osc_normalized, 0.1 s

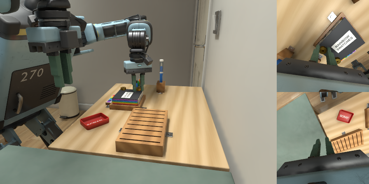R 414 -198 199, 0 1 -100, -2 100 1, 17. L 427 203 57, 0 0 -100, -76 -65 0, 22. Base. Camera 755 -526 320, -39 86 -33, 91 40 -2

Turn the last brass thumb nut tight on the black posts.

[0.000, 0.000, 0.000, 0.000, 0.000, 0.000, 0.69, 0.005, -0.003, 0.012, 0.000, -0.001, 0.007, 0.79, 0.000, 0.000, 0.000]
